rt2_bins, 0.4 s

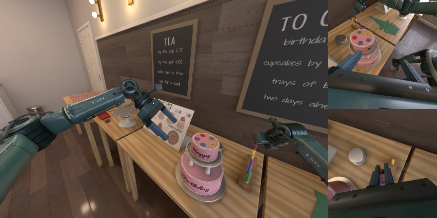R 673 -382 165, 60 3 -80, 6 -100 1, 11. L 471 61 345, -12 -76 -64, -99 16 0, 110. Base. Camera 120 17 576, 90 17 -40, 19 -98 0

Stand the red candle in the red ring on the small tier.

0 119 166 194 129 126 139 255 128 128 128 128 128 128 0 128 128 128
